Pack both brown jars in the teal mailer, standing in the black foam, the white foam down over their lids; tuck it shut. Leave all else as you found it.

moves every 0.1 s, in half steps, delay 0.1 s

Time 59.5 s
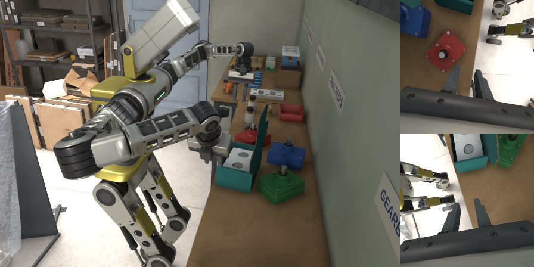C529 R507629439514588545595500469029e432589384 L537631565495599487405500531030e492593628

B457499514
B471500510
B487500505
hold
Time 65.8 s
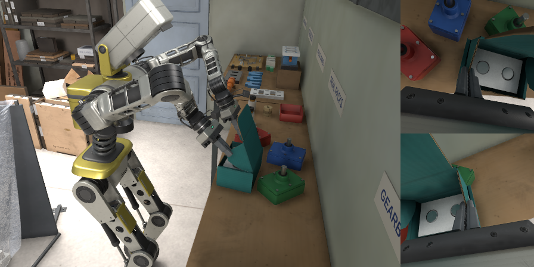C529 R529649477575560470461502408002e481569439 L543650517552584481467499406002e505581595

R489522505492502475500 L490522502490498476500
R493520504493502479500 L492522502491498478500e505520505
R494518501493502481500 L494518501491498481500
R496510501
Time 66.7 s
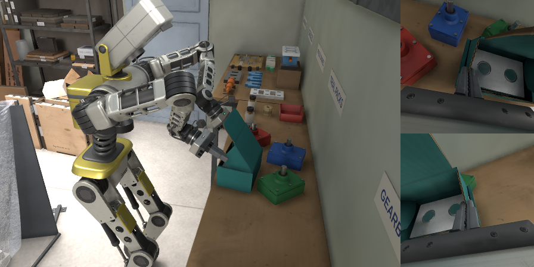C529 R527653478584542466461503408002e487577449 L541655518566571476468497405002e506587597

L500500500500500500518
hold
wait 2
L500498500
L489486505
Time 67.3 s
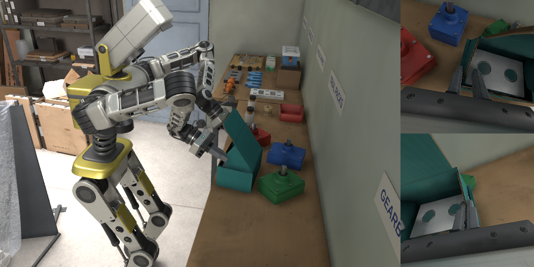C529 R527653478584542466461503408002e487577449 L541655518566571476468497405020e506587597

L476468512500502500500
L479446524504520499500
L489432533510540500500e439456580
L501432537512552499500e428462579
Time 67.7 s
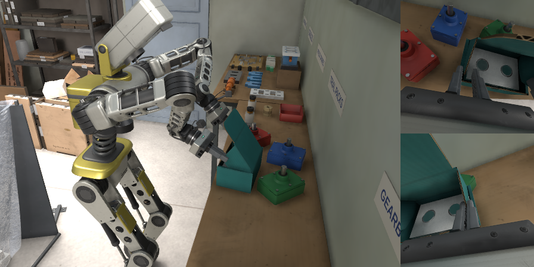C529 R527653478584542466461503408002e487577449 L537646521564571470458500409020e498580608

R500500500 L510438533512554497500e430466568
L515442527512552497500
L515446519512552497500
L515450513514552497533e481516525
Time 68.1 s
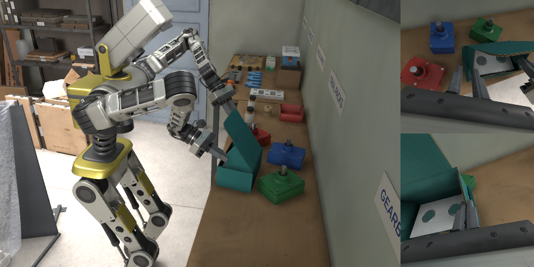C529 R527653478584542466461503408002e487577449 L539632528550573454427507432020e485575620

L522454499514558497500e510532506
L526460481516564496500e532522480
L530464462516566496500
L534466451516568496500
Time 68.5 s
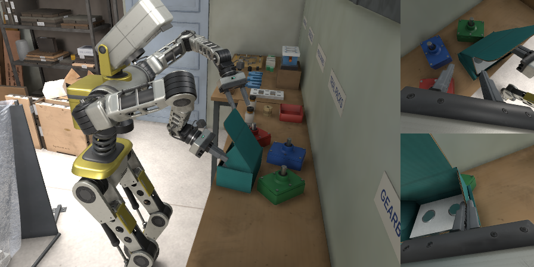C529 R527653478584542466461503408002e487577449 L545621525526579444404515477053e491579616

L534468445516568496500
L529472440514566497500
L504484423512554497500
L478498407509540496500
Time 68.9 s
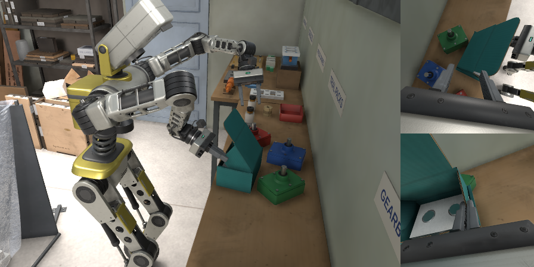C529 R527653478584542466461503408002e487577449 L550616514502584445404517521053e504579596

L454510402505522497500e519486432
L441518409e507484453
L444524437e501490477
L451530468
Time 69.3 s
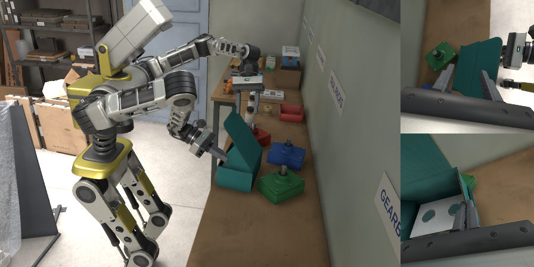C529 R527653478584542466461503408002e487577449 L540619493496586449408517535053e506576584

L461534493
L466540506
L475550508
L487558505
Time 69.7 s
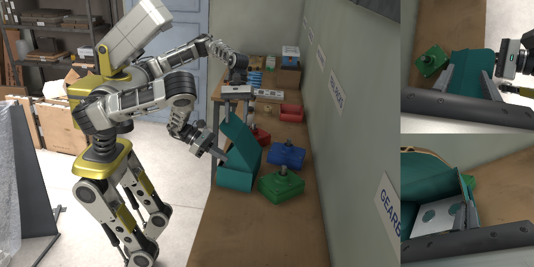C529 R527653478584542466461503408002e487577449 L532626492497586448408518535053e506578588

L500556502
R500500500500500502528 L508548498
L510530498
hold
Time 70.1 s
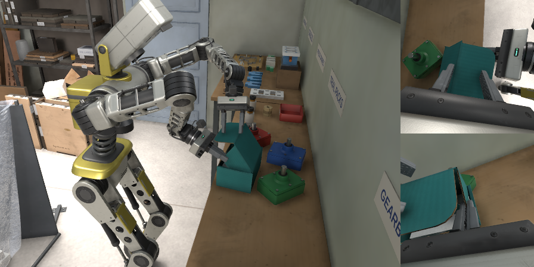C529 R527653478584543466461503408030e487577448 L531636492496585448408517535053e508582588

hold
R500500500
R485500506
R468498512
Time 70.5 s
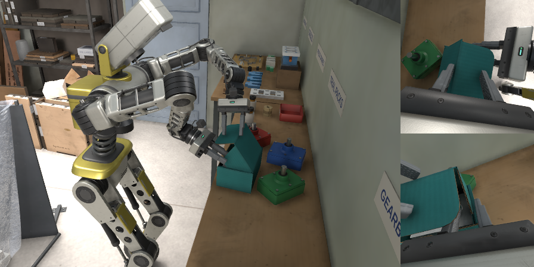C529 R524653479584543466461503408030e487577449 L531637492496585448408517535053e508582588

R462496515e503502522
R464498513e503500522
R472502494
R481508474
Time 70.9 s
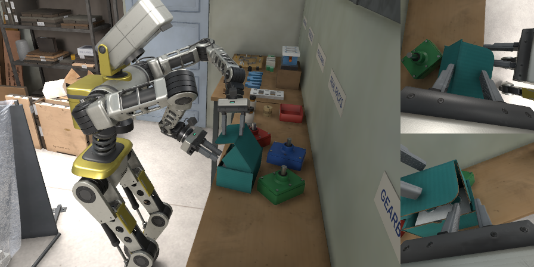C529 R517653480584543466461503408030e487577452 L531637492496585448408517535053e508582587

R487510462499496506500
R487510464498492511500
R493506477498494509500
hold
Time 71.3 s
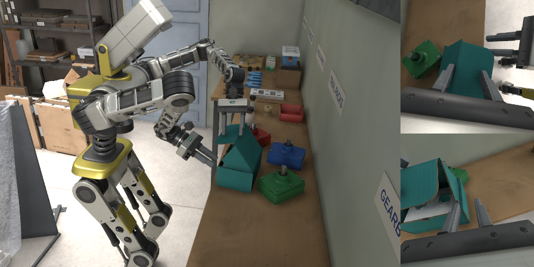C529 R515655473583547469464500407030e486575445 L531637492496586448408517535053e508582588

R500502500
R500502500
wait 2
R502500500
hold
R501500498
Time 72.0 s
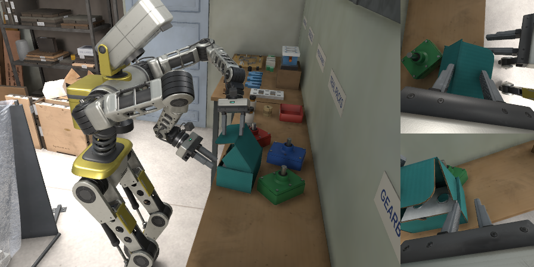C529 R515655473583547468464500407030e486575445 L531637492496585448408517535053e508582588

hold
R502502500
hold
R506502499500498500500
R517506492e499510478
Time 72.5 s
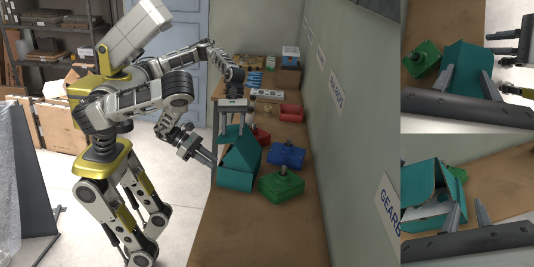C529 R515655473583547469465500406030e485575444 L531637492496585448408517535053e508582588

R526510488e500520467
R526516488
R520518491
R512516497
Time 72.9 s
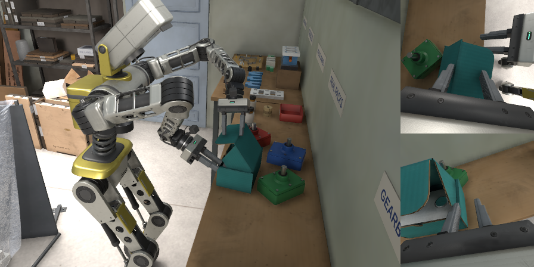C529 R520658470583547469465500406030e486579440 L531637492496585448408517535053e508582588

R504512499 L506510501500500498500
R500508500 L510518498499500496500
L516526496499498496500
L517532494
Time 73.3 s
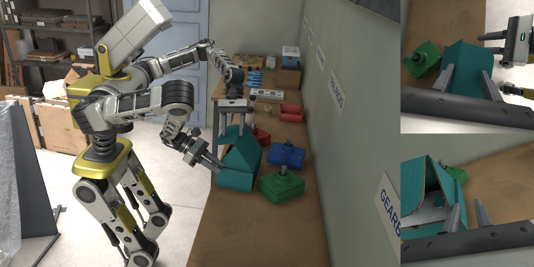C529 R521659470583546469465501406030e486580440 L531638492497585448408519535054e508583587

L517532494500498502500
L518530496504500507500
L516530496504500509500
L516532496504500507500
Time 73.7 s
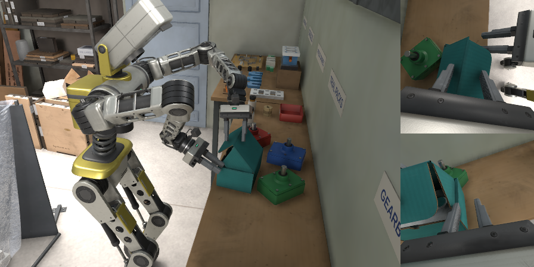C529 R521659470583546469465501406030e486580440 L534644491494586449407514535053e510587584

L512530497500498502500
L506528501498498490500e499500504
L499528504493500479500e494490518
L497528505492500473500
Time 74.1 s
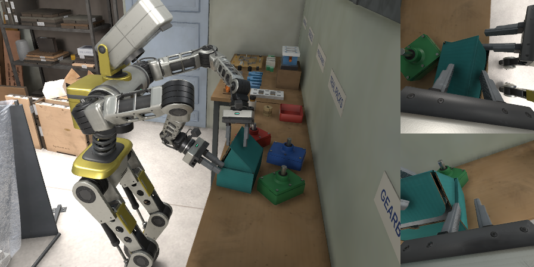C529 R521659470583546469465501406030e486580440 L534649490500585447408521534053e510587586

L493520506492500473500
L493512506492500475500
L495506505494500483500
hold
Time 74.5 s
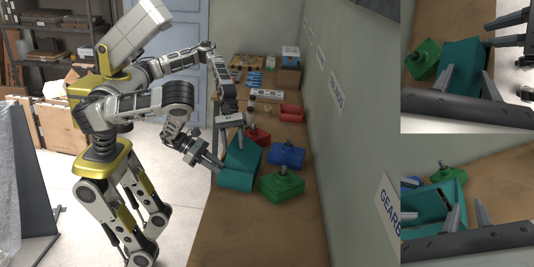C529 R521659470583546469465501406030e486580440 L532651491513580441413538532053e508583589

L504504501499500496500
hold
L504502501
hold
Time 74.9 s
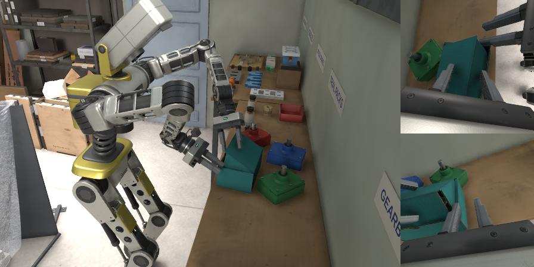C529 R521659470583546469465501406030e486580440 L532652491514579441414539532053e507583590

L504502501503498503513
L501504504505498513500
L493508506511498528500
L487514507516498543500
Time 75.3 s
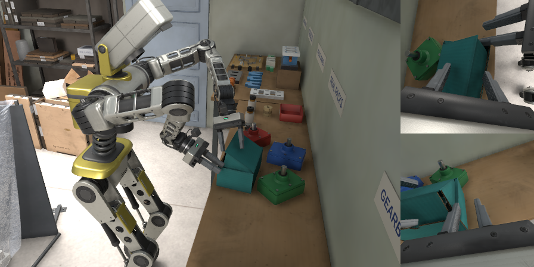C529 R521659471583546469465501406030e486580440 L531652492506583445410529532066e508585589

L482522504518500549500
L484532504516500543500
L488532503511500530500
L492530502506500517500
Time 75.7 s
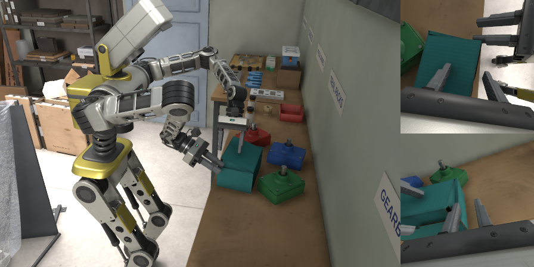C529 R521659471583546469465501406030e486580440 L529656493483587453406499533066e511592583

L496522501502502510500
L496514501
hold
hold
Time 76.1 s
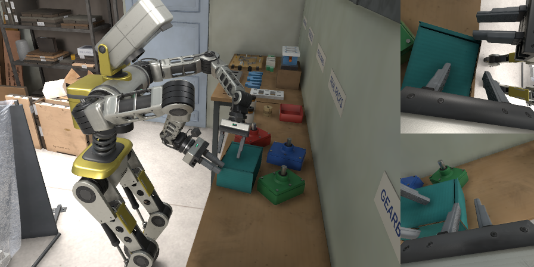C529 R521659471583546469465501406030e486580440 L528659493478586454406494534067e512594582

R498488492e491494478 L496484501502500501500
R500470482e480486449 L498460509
R514450454e458468426 L504434536
R526442428e436468396 L507420566
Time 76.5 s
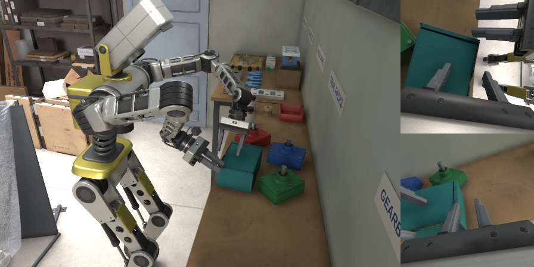C529 R522653465583547469465500406030e481577430 L528651497477586455406493534066e510590586

R533442414e418482382 L511416582
R534448416e413502385 L511422580
R528460434e427518410 L507440564
R518470455e449520442 L505460546
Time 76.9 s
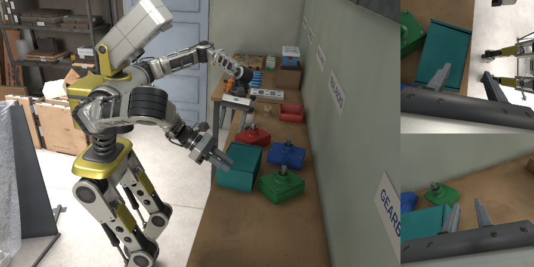C529 R528642450583547469465500406030e464577407 L530636512478586455406493533066e504584599

R509486475500500500500e473512472 L504480524
R503496493
R502500500
hold
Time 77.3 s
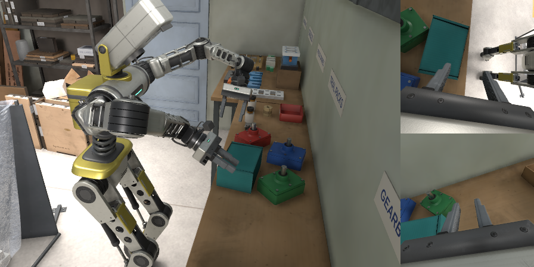C529 R530639445583547470465500406030e461578404 L531632516477586455406493534066e503584601

hold
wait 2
R498502500 L500502498
hold
hold
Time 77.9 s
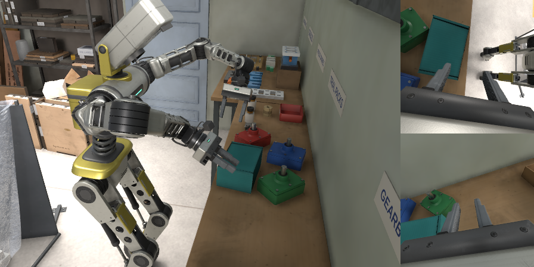C529 R530640445583547470465500406030e461578404 L531632516477586455406493534066e503584601

hold
hold
hold
hold
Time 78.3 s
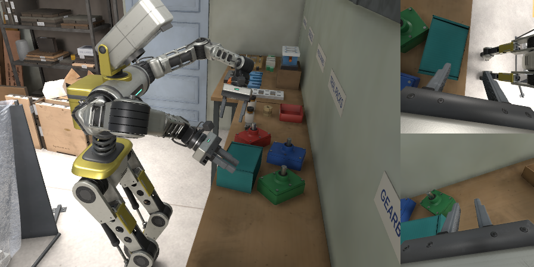C529 R530640445583547470465500406030e461578404 L531633516477586455406493534066e503584601

hold
hold
hold
hold
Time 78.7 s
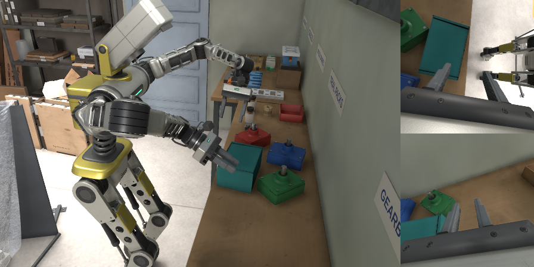C529 R530640445583547470465500406030e461578404 L531633516477586455406493534066e503584601

done
